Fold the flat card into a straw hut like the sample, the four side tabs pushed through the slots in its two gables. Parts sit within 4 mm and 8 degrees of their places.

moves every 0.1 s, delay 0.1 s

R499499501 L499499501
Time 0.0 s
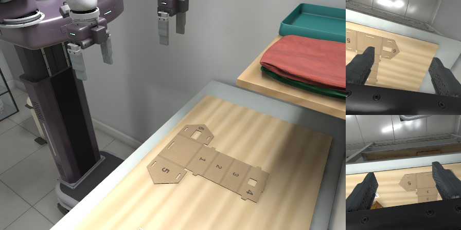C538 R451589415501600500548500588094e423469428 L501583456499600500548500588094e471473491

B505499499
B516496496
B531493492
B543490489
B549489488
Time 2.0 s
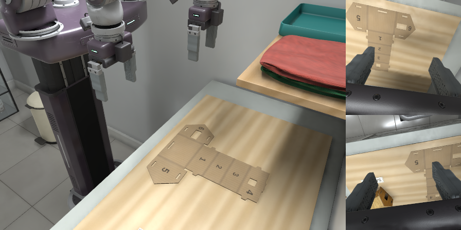C538 R470589391501600500553500585094e443469405 L523583430499600500553500585094e495473465

L500512489497500500500
L498529477493501499500
L496547466490501497500
L494562461488501495500
L494573464488500492500
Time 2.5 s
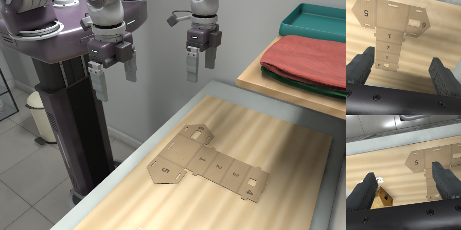C538 R470589391501600500553500585094e443469405 L522602416503599488554509584094e499486453

L496578474489498488500
L497576488491498485500
L498567501495498483500
L500553510497499483500
L500538514499499486500
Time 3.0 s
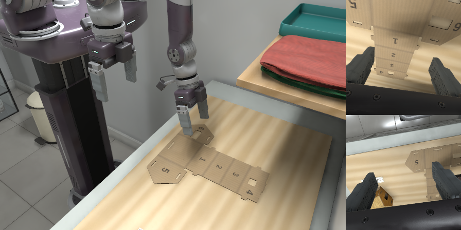C538 R470589390501600500553500585094e443469406 L521639411528593478553504584094e500517436

L500522512500500491500
L500509506500500495500
hold
hold
hold
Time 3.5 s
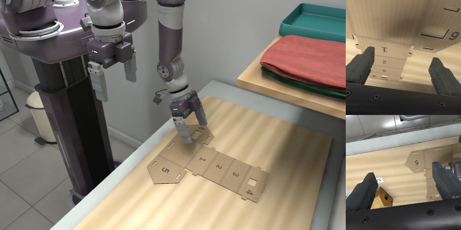C538 R470589390501600500553500585094e443469405 L521645414536591478553500585094e498524434

hold
hold
L499498502
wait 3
R514518495500487500460 L500502501
R529536490500473500460 L499504500
R535545487500467500460 L500506499
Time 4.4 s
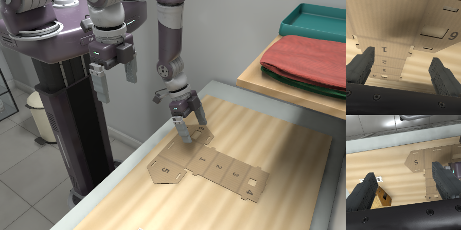C538 R474594389500600500542500591076e452475401 L521646414536591478553500585094e498525434

R536544486500467500479 L500506499
R535544487500468499500 L499506500
R534544488500467499500 L498505500
R534544488500467499500 L498505500499500501500
R535544488500467499500 L499505500
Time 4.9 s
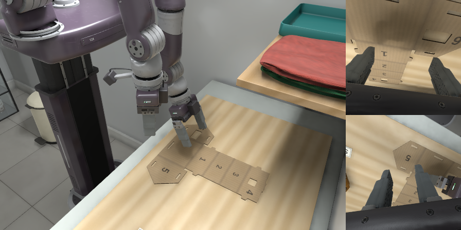C538 R493619381499600501482499598040e472498392 L521649413536591478553500585094e498528433

R536544487500467499500 L499505500
R537543487500468498500 L499505499
R539540489500471498500 L499505499
R541537491499473499500 L499505500
R542533492499476499500 L499505501
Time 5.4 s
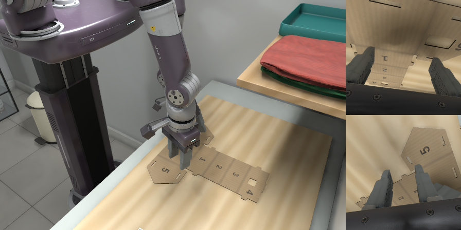C538 R513642375499600501432498574040e484526389 L521652413535591477553501585094e498531433

R539531494499480499500 L499506501
R526527496500487498500 L499506501
R512523499500493498500 L500506500
R504517500 L499507500
R501512500 L499508501
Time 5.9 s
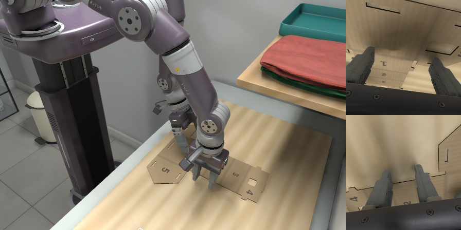C538 R527657372499600501416499554040e486546390 L521656412535591477553501585094e498535432

R500508500 L499508501
R500506501 L500507501
R500504501 L500507501
hold
hold
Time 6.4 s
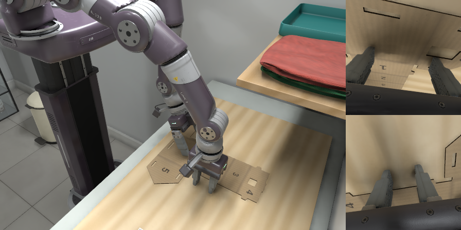C538 R527660372500600500416500554039e486549390 L521658412536590477553500585094e497537432

R500503500
R500505501
hold
hold
R504503505500500500500
R507501510
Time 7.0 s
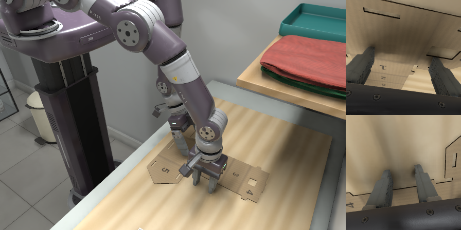C538 R527660372501600500416501554039e486549390 L521658412536590477553500585094e497537432

R508501512500500500500
R506501510
R503495508 L499507501
R501489506501500499500
R500486506504499498500
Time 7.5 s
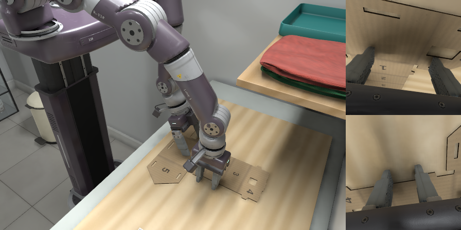C538 R529659375501600499415501553039e487547393 L521658413536591478552500585094e497537432

R500488507508497496500
R500492507513494493500
R500495506518491489500
R500497505520489488500
R499496506520488488500
